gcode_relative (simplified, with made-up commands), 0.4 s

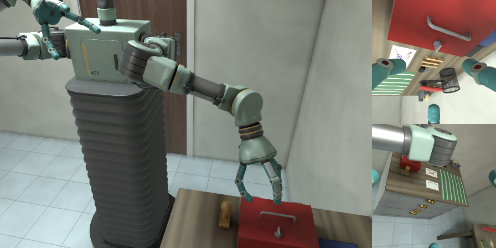R 334 46 517, 37 82 -44, 93 -35 14, 142, tips 0 -82 147, 71 41 147, -71 41 147. L 498 608 183, 43 36 -83, -79 59 -15, 80, tips 0 48 146, 41 -24 146, -41 -24 147. Camera 1058 517 722, -83 -18 -53, -21 98 0

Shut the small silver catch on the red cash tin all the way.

T1 G91 G1 X0.3 Y-0.3 Z-0.1
T2 G91 G1 X-10.5 Y-9.0 Z8.1 A3.2 B-3.0 C-0.1 S79.5
